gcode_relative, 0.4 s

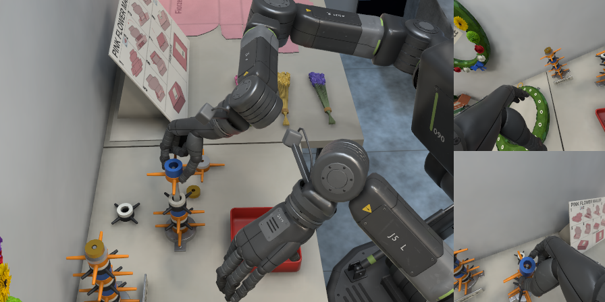R 648 -139 193, 46 20 -87, 41 -91 1, 20, tips 15 21 124, 15 67 126, 6 44 66, -10 42 59, -21 41 53. L 600 147 239, 0 0 -100, -100 0 0, 96, tips 15 12 123, 21 -106 124, 4 -106 125, -13 -107 122, -28 -104 102. Camera 811 560 973, -25 -65 -72, -93 37 -1

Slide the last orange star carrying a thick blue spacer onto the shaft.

T1 G91 G1 X0.2 Y0.5 Z-48.5 A0.0 B0.0 C0.0 S4.8
